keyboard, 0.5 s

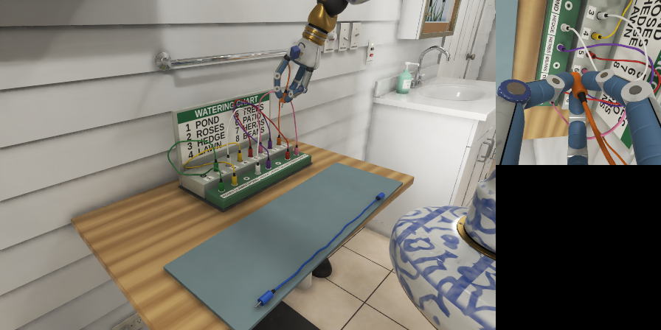R 98 180 842, -41 91 6, -49 -27 83, 9, tips 0 -13 146, 11 5 146, -11 5 146. Base. Camera 446, -1 42 91, 100 1 0

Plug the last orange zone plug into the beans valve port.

> a6 f38 w47 i13 q9 l9 x9
